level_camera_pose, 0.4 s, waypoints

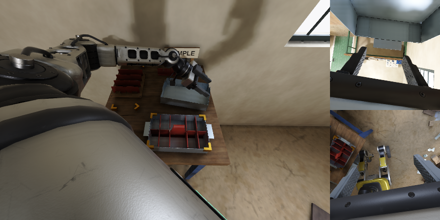R 354 6 7, 0 100 0, 74 0 -67, 110. L 188 378 403, 81 55 -19, 28 -9 95, 72. Base. Head 42 54. Camera 465, 0 81 59, 100 0 0
R589502252500600500574500433110 L547594351581555481528491595072 B500500500 E500500

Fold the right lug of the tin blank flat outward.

L550594351587545480522500598072
